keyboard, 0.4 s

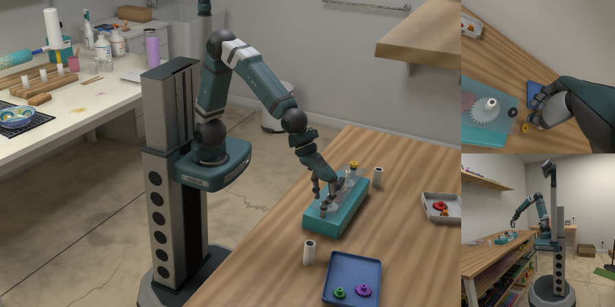R 266 780 1158, 0 100 0, 64 0 -77, 16, tips 15 31 125, 25 62 126, 7 63 126. Base. Camera 925, 0 48 88, 100 0 0

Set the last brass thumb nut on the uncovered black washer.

> a25 f58 s37 e4 z24 index 0 2 1 middle -1 2 0
